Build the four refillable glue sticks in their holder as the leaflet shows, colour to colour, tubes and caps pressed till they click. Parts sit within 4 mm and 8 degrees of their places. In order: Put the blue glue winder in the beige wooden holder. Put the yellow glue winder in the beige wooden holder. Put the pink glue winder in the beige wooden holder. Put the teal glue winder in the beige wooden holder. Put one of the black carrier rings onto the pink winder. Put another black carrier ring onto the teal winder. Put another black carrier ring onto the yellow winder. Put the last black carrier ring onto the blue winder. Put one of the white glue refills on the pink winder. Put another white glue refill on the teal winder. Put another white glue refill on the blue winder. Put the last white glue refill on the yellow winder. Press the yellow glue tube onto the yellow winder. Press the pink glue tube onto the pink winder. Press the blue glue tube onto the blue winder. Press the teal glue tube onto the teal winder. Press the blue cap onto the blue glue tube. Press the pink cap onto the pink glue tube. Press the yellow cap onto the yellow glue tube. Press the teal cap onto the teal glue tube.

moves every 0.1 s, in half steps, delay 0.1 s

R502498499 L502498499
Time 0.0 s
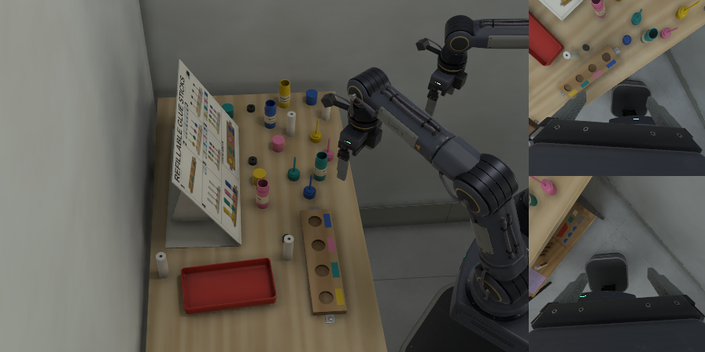C549 R619809572500600500561500580110e696738558 L557794509500600500561500580110e606740448

R502496499 L502494499
R502486499e498486501 L502486499e498486501
R502472499e498472501 L502474499e500472500
R502460499e500462500 L502460499e500462500
R502452499e500460500 L503450500e498460501
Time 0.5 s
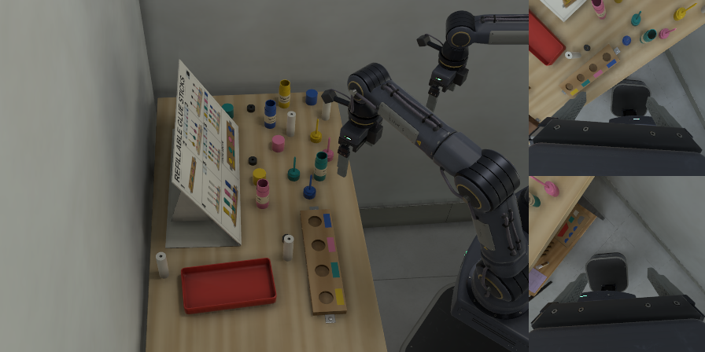C549 R619804572500600500561500580110e696735558 L557790509500600500561500580110e605737448

R502450499e500460500 L503450500e500460503
R503454500e499460498 L502456499e500460503
R502458499e499460498 L502458499e500460500
R502460499e498460501 L502458499e500460500
R502458499e498460501 L502458499e500460500
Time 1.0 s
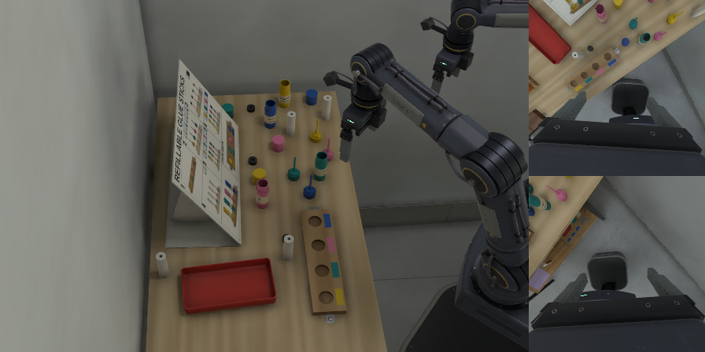C549 R619792572500600500561500580110e696724558 L557777509500600500561500580110e606726448

R503458500e498460501 L502458499e498460501
R502460499e498460501 L502460499e498460501
R502458499e500458500 L502458499e498458501
R502458499e499458498 L502458499e500460500
R502458499e500458500 L503456500e500458500
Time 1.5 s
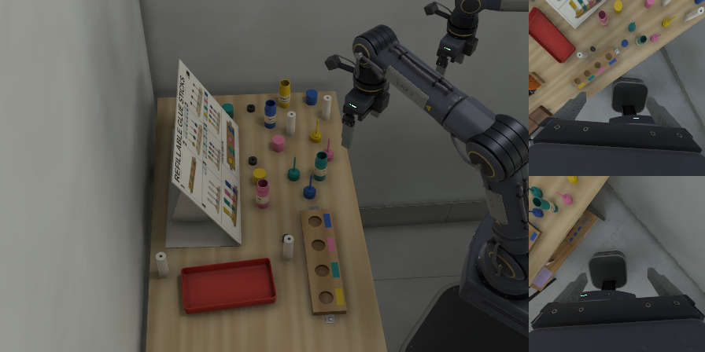C549 R619781572500600500561500580110e696713558 L556766509500600500561500580110e606714448

R502460499e498458501 L504458499e500458500
R503464500e498460501 L503464497e500458500
R503470497e498460501 L502472499e500460500
R503484497e498476501 L502484499e498476501
hold
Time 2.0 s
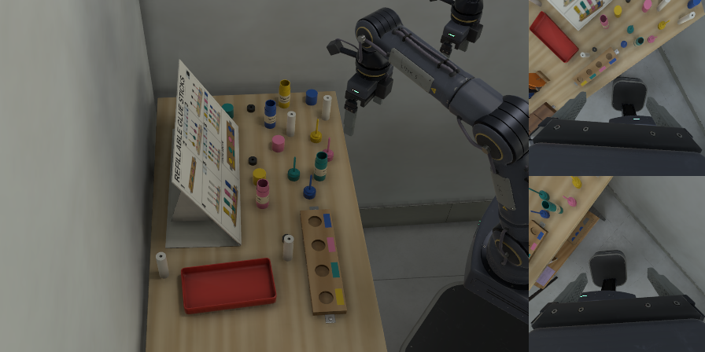C549 R619771572500600500561500580110e696702558 L557757509500600500561500580110e606703448

L502498499
hold
hold
R502498499
B502499503
B507496512
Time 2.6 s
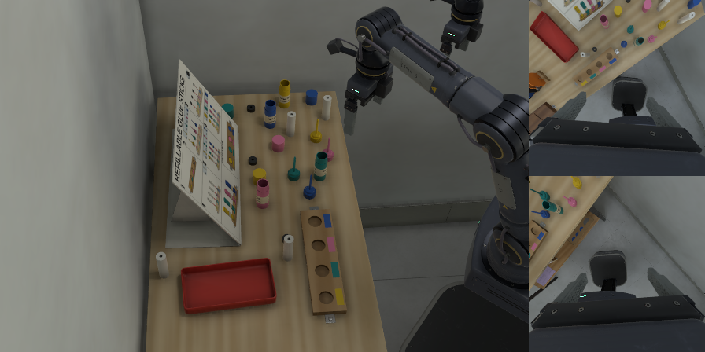C549 R619771572500600500561500580110e696701558 L557757509500600500561500580110e606702448

B513492524
B519489536
B525486547
B531483557
B536481564
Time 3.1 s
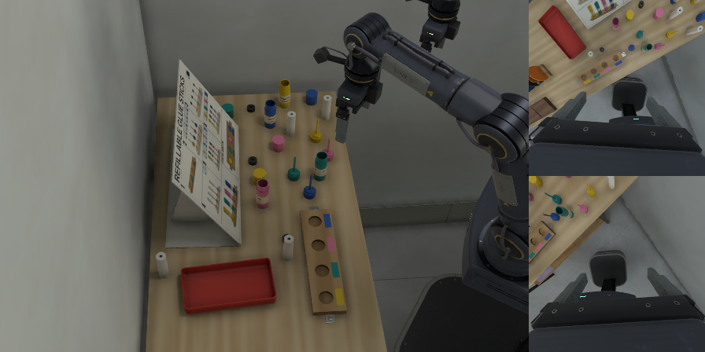C549 R603771574500600500550500587110e683701568 L549757503500600500550500587110e605702449

B539480569
B541479574
B542478576
B543478578
B542479575
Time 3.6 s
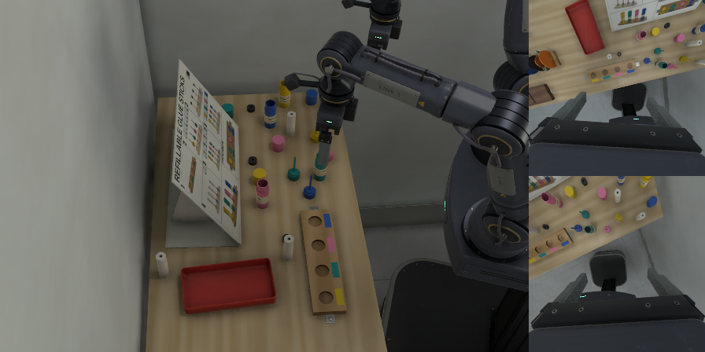C549 R568771571500600500525500597110e648701586 L536757488500600500524500597110e605702451

B540479572
B537480566
B531483557
B526486549
B521489538
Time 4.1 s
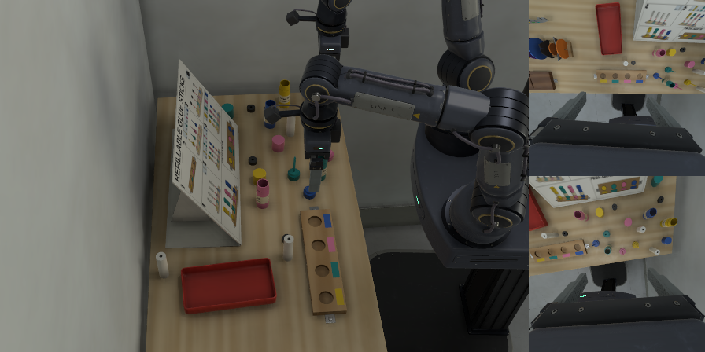C549 R538771560500600500500500600110e611701594 L527757471500600500500500600110e604702452

B515492527
B508495515
hold
hold
hold
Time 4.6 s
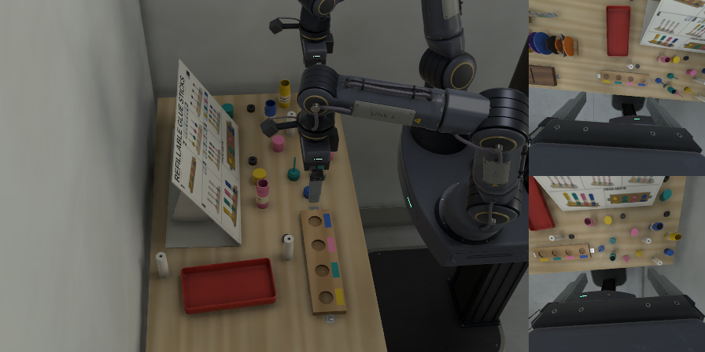C549 R531771555500600500493500600110e598701595 L526757466500600500493500600110e603702453

hold
hold
hold
hold
R508522512500502500460 L505520522500502500460
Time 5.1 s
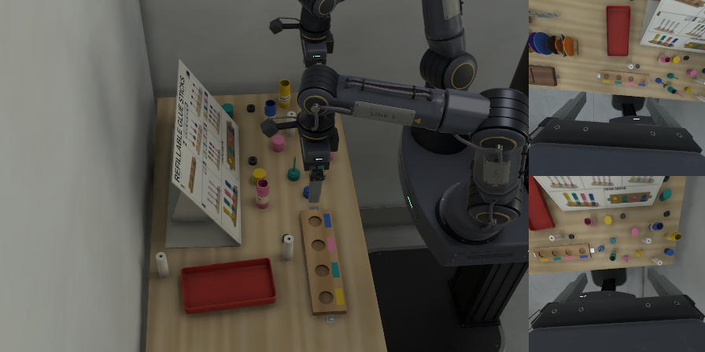C549 R531771555500600500493500600110e598701595 L526757466500600500493500600110e603702453

R512548527500502500460 L508546546500506500460
R515566540500502500460 L512564563500510500460
R518580545500504500500 L513574573500510500500
R519584547500506500460 L512576576500510500500
R519582547500504500460 L511576575501510502460
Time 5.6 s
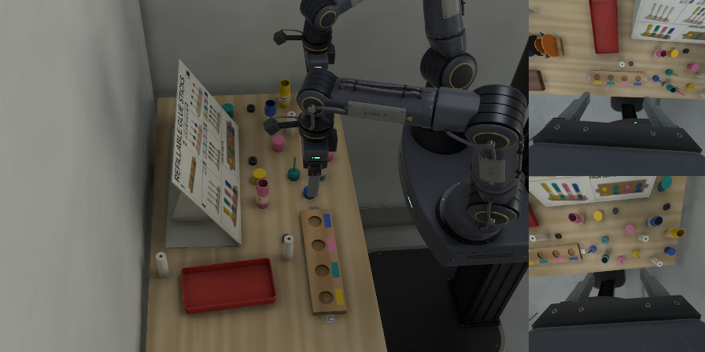C549 R534788564501600500496500600075e599701597 L528772481500600500500500600090e601702455

R519584547500504503460 L514576575501510502460
R519586547500504503472 L514578575501510502460
R519584547500504500500 L512576576500510500472
R518584545500506500500 L512578576500510500500
R518584543 L511576575501510502500
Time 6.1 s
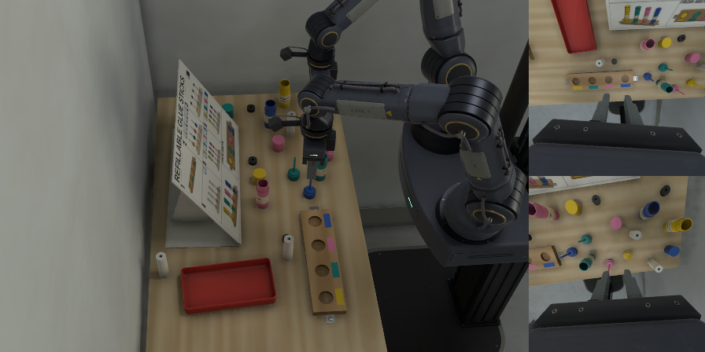C549 R539812577500600500500500600026e596702599 L531794502500600499509501600026e592704462

R518580540500504500500 L511576572501510502500
R515566530 L513578573500512500500
R510548521501502502500 L513580573500512500500
R505528512 L513578571501510502500
R504516505 L512576566501508502500
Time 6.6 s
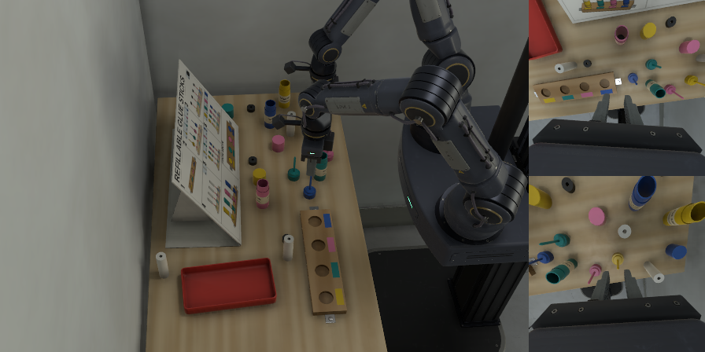C549 R542830585500600500503500600026e585707599 L533816522500600499519501598026e579711476

R503508500 L510566555503508500500
L507550539
L504534523501502502500
L505522512500502500500
L503510503
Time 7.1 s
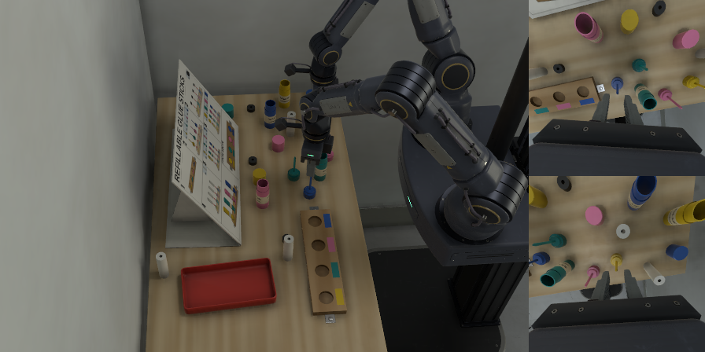C549 R542832586500600500503500600026e583708599 L535831534500600500524500597026e571719488

hold
L502498499
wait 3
L503498497
R503498497 L503496497
hold
L503498497
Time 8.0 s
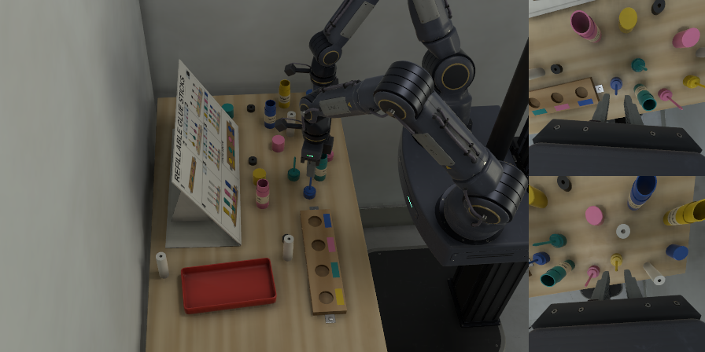C549 R542832586500600500503500600026e583708599 L535831534500600500525500597026e570719489

hold
hold
L500522497
L500546497
R502498499 L503558497
L504556499
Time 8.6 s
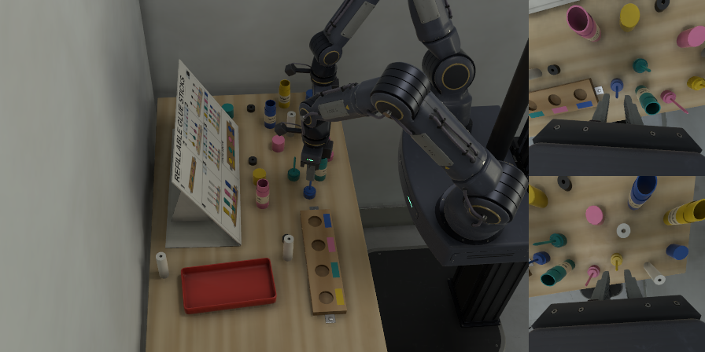C549 R542832586500600500503500600026e583707599 L535837534500600500525500597026e568722491

L503546497
L500530497
L500512500
hold
hold
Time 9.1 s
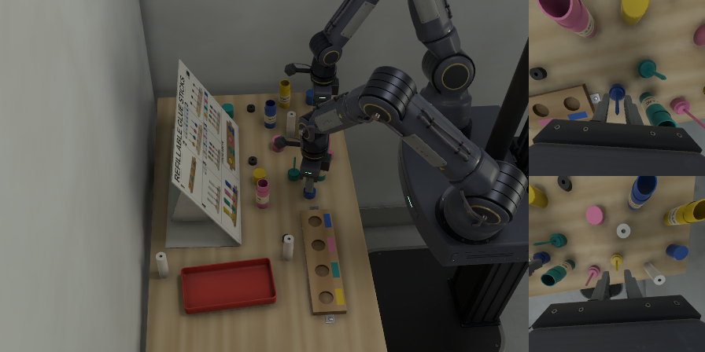C549 R542832586500600500503500600026e584707599 L535847534500600500525500597026e564727494

L502498499501500502474
hold
hold
hold
hold
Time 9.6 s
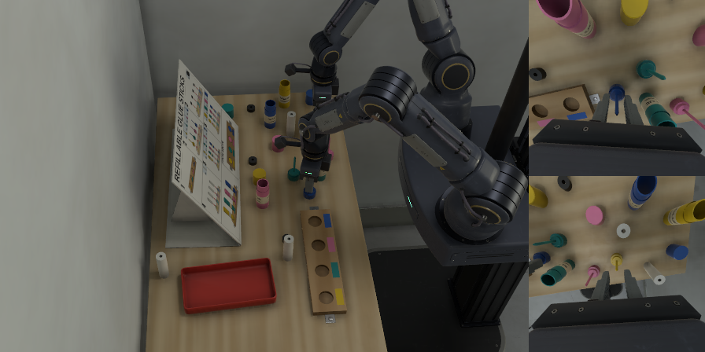C549 R542832586500600500503500600026e583707599 L535847534500600500525500597025e564727494

hold
hold
hold
L503494497
L503468495
L502440487500498500500
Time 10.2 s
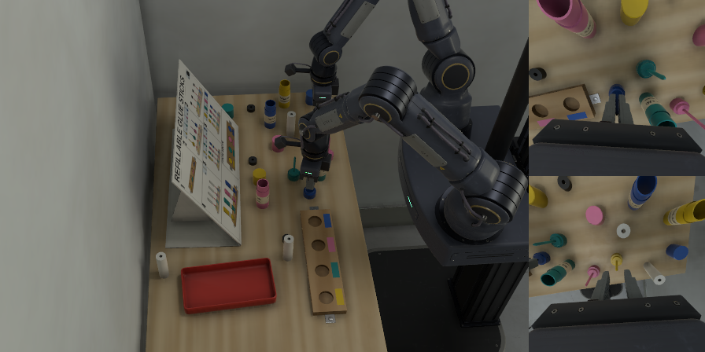C549 R542832586500600500503500600026e583707599 L535847534500600500525500597005e564727494

L506426464500494500500
L507430437500490500500
L508460414499486498500
L511492404499486498500
L508518420500488500500
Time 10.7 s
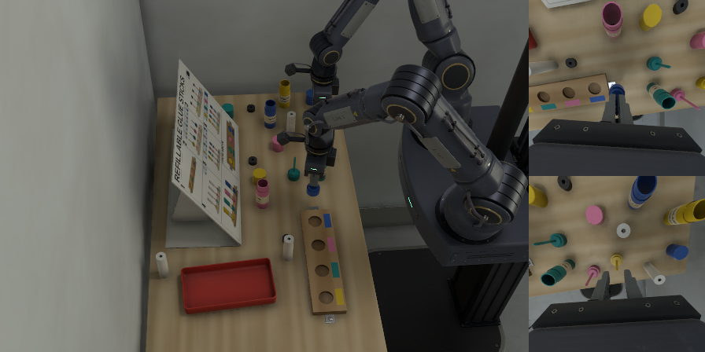C549 R542831586500600500503500600026e583707599 L536831522500600500518500598005e573716482

L506530445500492500500
L504530473500496500500
L502522490498498501500
R503498500 L503512497
L502506499
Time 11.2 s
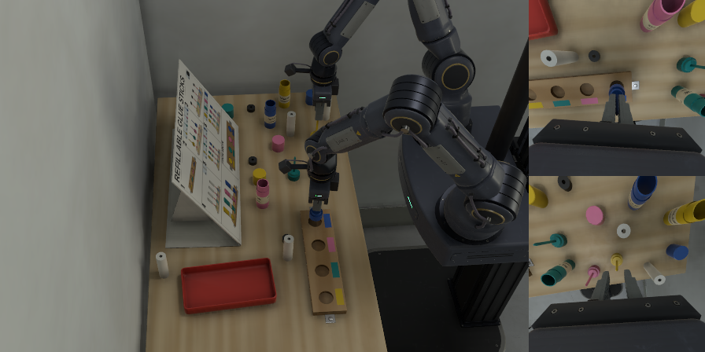C549 R542832586500600500503500600026e583707599 L537838509500600500511500599005e572716476

L502502499
hold
hold
hold
L502500499
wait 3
R502522499 L502508499
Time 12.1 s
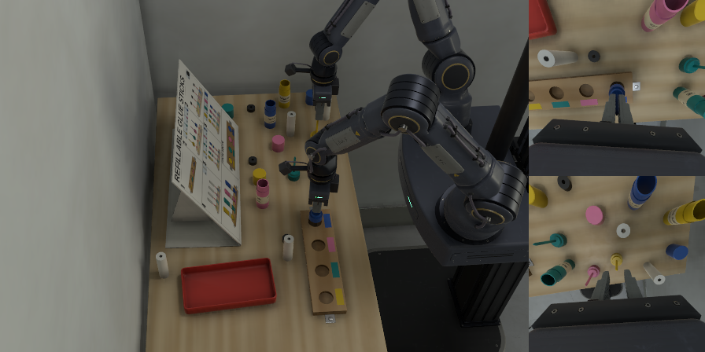C549 R542831586500600500503500600026e584707599 L537839509500600500511500599005e571717477

R502546499 L503520500
R502558499 L500524500
R502556499500500500500 L500518500
R502542499 L503514497
R503528500 L504512499
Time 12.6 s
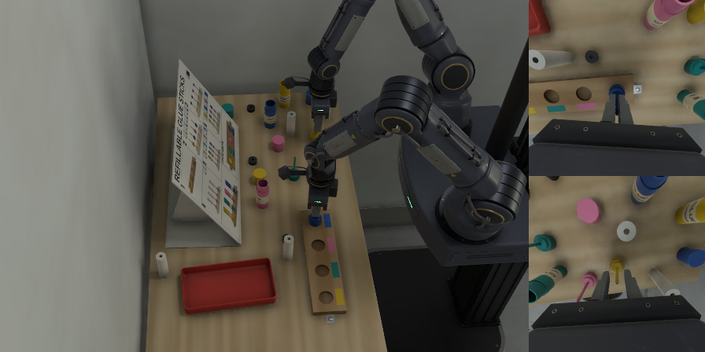C549 R542844586500600500503500600026e573713597 L537844509500600500511500599005e569719479

R502512499 L503506500
hold
hold
R502498499500500500474 L502500499500500500521
hold
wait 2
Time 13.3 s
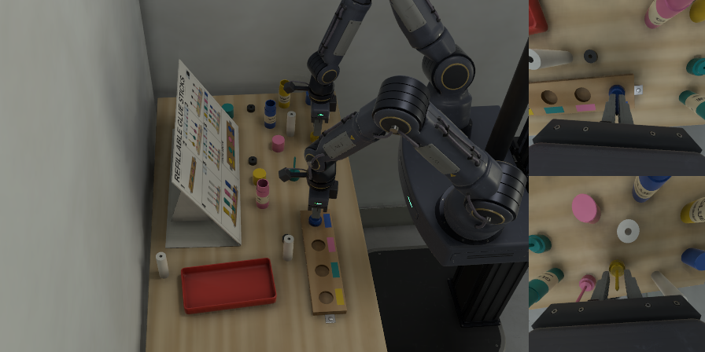C549 R542847585500600500503500600026e569716596 L537845509500600500511500599005e568720480

hold
hold
R503494500 L502494499
R503468497 L502470499e512488480
R501438492 L502440499
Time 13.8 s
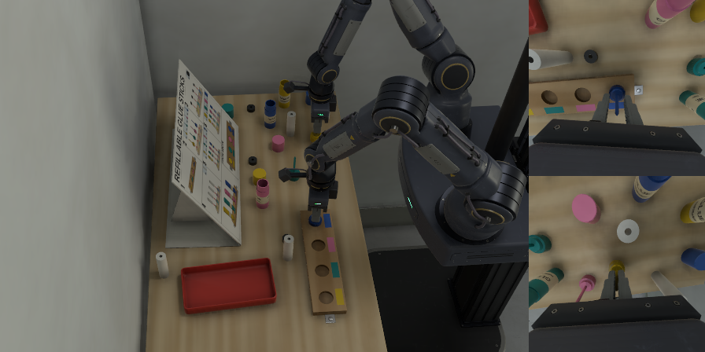C549 R542847586500600500503500600004e570715596 L537845509500600500511500599026e568720480

R502414477 L498416491
R501404465500498500500 L494408481
R502410443500496500500 L478432450502502499500
R500426426500496500500 L464464423502506499500
R497444410502494499500 L455480410500506500500
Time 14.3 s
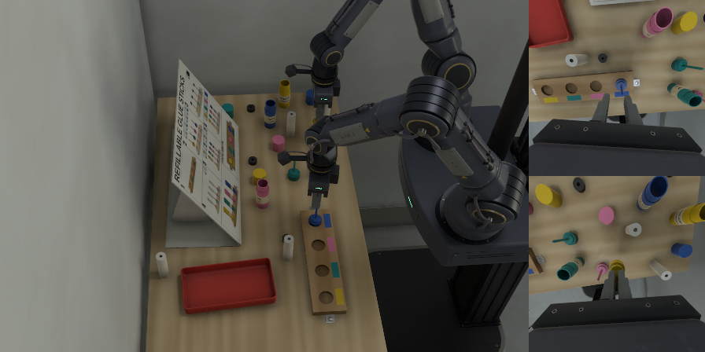C549 R542825578499600500502500600004e587705597 L535826504500600500512500599026e578712468

R499458401500494500500 L455484407500506500500
R503474395499494498500 L457486406500506500500
R501486394499494498500 L457486406498506501500
R500498392500494500500 L455486407498506501500
R500502389498494501500 L455486407
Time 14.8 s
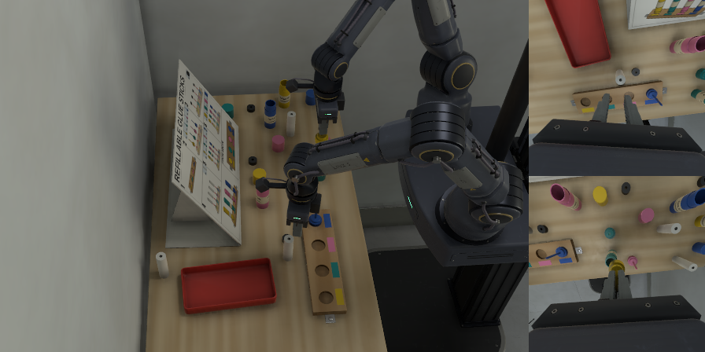C549 R542815551500600500496500600004e586704588 L522821478500600501518499598026e579714455

R501504394498494501500 L456486409500504500500
R501506394498494501500 L456486409500506500500
R501508394500494500500 L456486409498506501500
R500506392500492500500 L455486407498506501500
R500506392498492501500 L456486409498506501500
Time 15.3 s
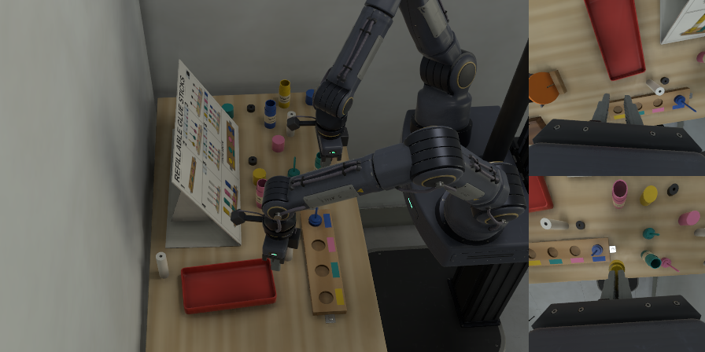C549 R541817521500600501491499600004e577708569 L509818453500600501523499597026e577719446

R500506392497494500500 L457486413500506500500
R501506394497494500500 L466488429
R500506392498494501500 L476490447498502501500
R500510395498494501500e482546426 L484492466498502501500
R501514394500494500500e483554425 L492494481
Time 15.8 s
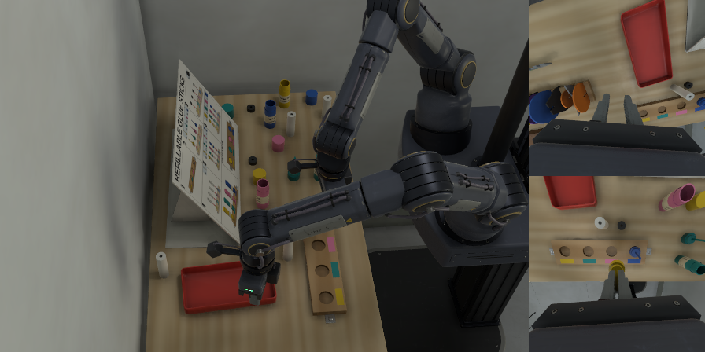C549 R541819491500600500484500599004e572716549 L499815431500600501527499596026e572727439

R500520398500494500500 L496498493
R501526399498494501500
R501538405498494501500
R500548413498494501500
R501554436
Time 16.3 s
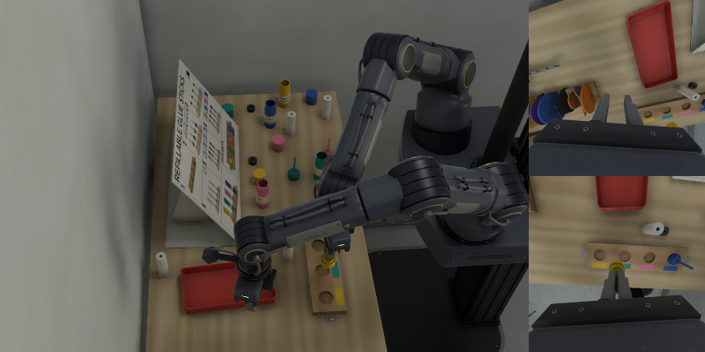C549 R541826463500600501479499598004e570733527 L498814428500600501527499596026e571729439

R502552462498498501500
R500536484498498501500
R500522497
R501514502
R501508502
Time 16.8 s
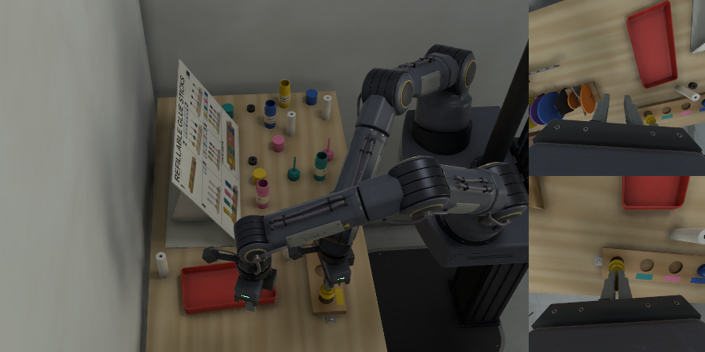C549 R541838452500600501476500597004e570746517 L498814428500600501527499596026e571729439

hold
hold
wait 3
R502498506 L502498506
hold
L501496504
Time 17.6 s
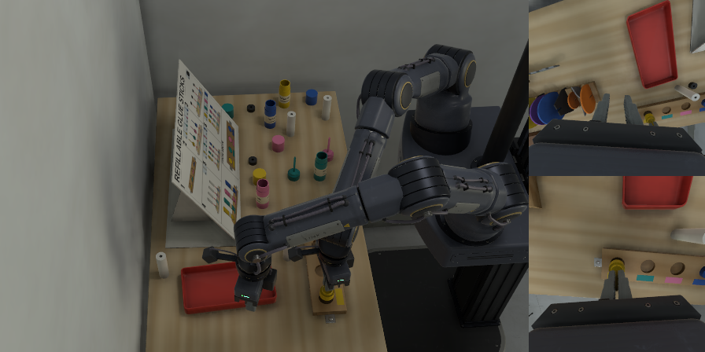C549 R541839452500600500476500597004e569746517 L498814429500600501527499596026e571729439

hold
hold
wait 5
R501508502
R501520502
R501522502
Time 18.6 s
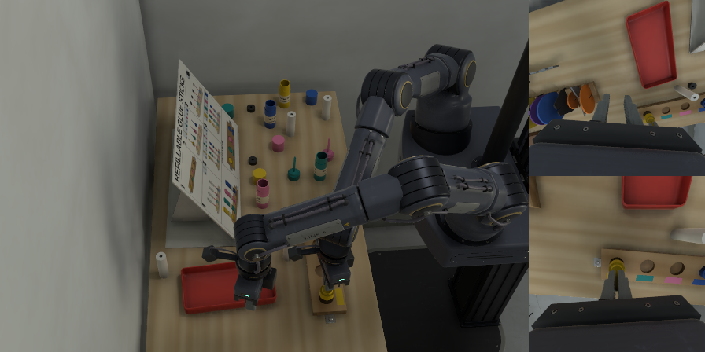C549 R541840453500600500476500597004e569746517 L498814429500600501527499596026e571729439

R501518502
R501514502
R503512503500500500521
R503506503
hold
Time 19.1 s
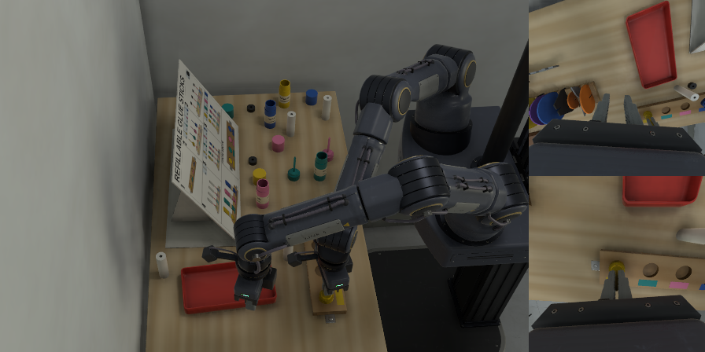C549 R541845453500600501476500597004e569749516 L498814429500600501527499596026e571729439

R501500502
hold
hold
R503492503
R503466503
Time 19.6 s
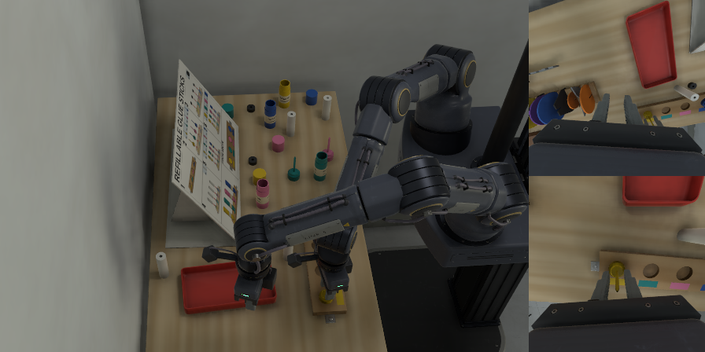C549 R541845453500600501476499597025e569750516 L498814429500600501527499596026e571729439

R503436503
R502412509
R503404519
R505418549500502500500
R508446580500504500500
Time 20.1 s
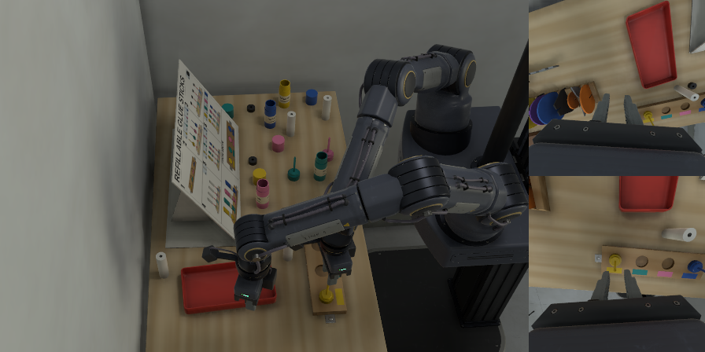C549 R541828454500600500476500597025e571739521 L498814429500600501527499596026e571729439

R507474601500504500500
R510494610500504500500e492442580
R511506612500504500500
R511508609500504500500
R511506612502504499500
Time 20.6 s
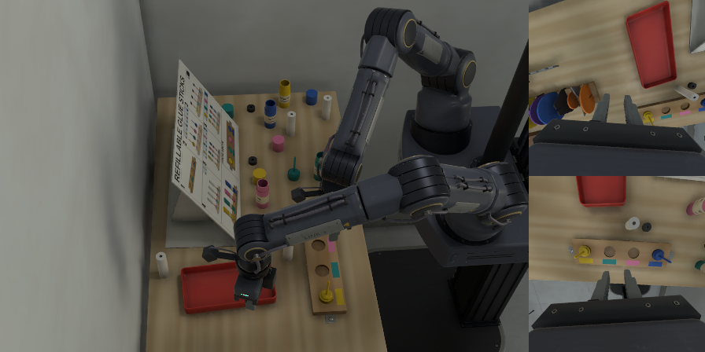C549 R543822480500600500480500598025e571721541 L497814429500600501527499596026e571729439

R510506610502504499500
R508506611500504500500
R509506613500504500500
R511506612502504499500
R511506609502504499500
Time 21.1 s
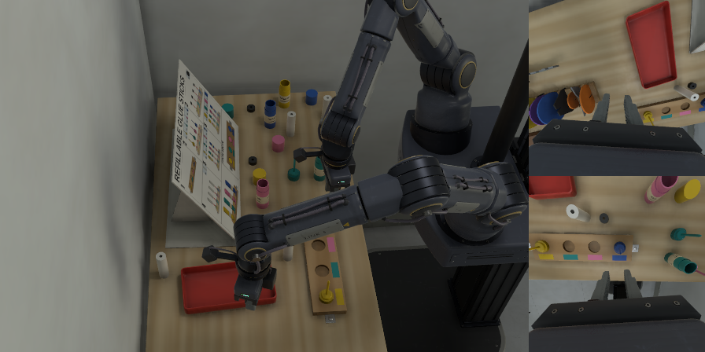C549 R545824510500600500484500599025e573711561 L498814429500600501527499596026e571729439

R510506610500504500500
R509506613500504500500
R509508613500504500500
R510510610500506500500
R510512610
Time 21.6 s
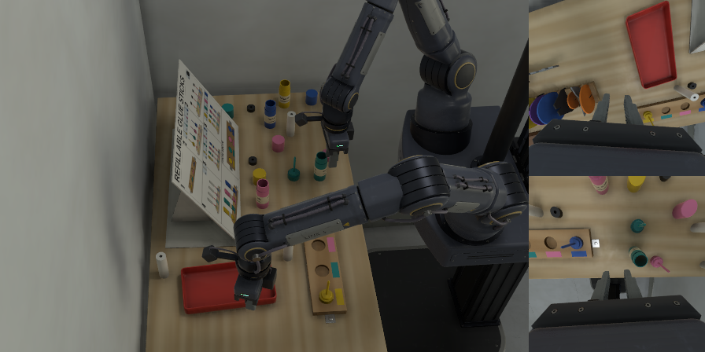C549 R547826540500600499487501599025e579706579 L498814429500600501527499596026e571729439

R509512606503504500500
R509514587
R508514564500502500500
R505514540500502500500
R502512524
